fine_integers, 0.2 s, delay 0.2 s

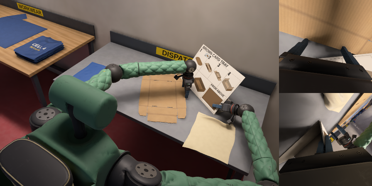R 909 -286 45, 24 86 -45, -73 47 50, 3. L 962 -54 23, 0 0 -100, 82 57 0, 110. Base. Camera -247 -439 1054, 64 41 -65, 55 -83 2
90874,-28639,4475,-7752,21093,11251,287,96240,-5385,2285,14590,27781,-44,10996,0,0,0

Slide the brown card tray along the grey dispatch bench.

90919,-28709,4445,-7772,20982,11200,2,95831,-4717,1957,15151,27521,69,11000,-2,1,2
